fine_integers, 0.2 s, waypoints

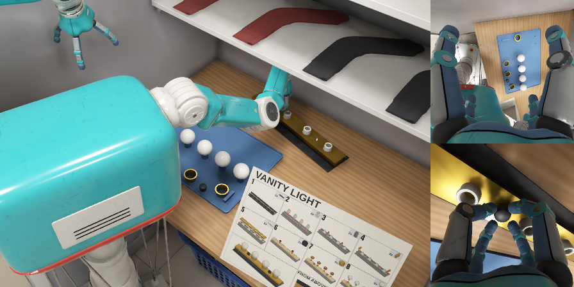R 221 -767 55, -1 -1 -100, -100 7 1, 26, tips 0 -19 123, 20 0 123, 0 20 123, -18 0 123. L 272 -140 510, 32 -19 -93, 78 -50 37, 126, tips 0 73 123, 73 0 123, 0 -73 123, -73 0 123. Base. Camera -698 70 1157, 58 -36 -73, -51 -86 2
22062,-76717,5550,21353,-22890,-24,2576,0,-1877,12319,2005,0,12254,0,2039,12314,-1831,0,12288,27227,-14024,51036,24588,13462,2786,12610,0,7273,12312,7280,0,12308,0,-7279,12308,-7279,0,12308,0,0,0

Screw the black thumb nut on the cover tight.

22019,-76801,5544,25969,-17508,-123,3060,0,-2222,12332,2062,0,12260,0,2186,12316,-2096,0,12292,27265,-14012,51034,24591,13466,2768,12610,0,7273,12311,7281,0,12308,0,-7279,12308,-7279,0,12308,3,-2,4
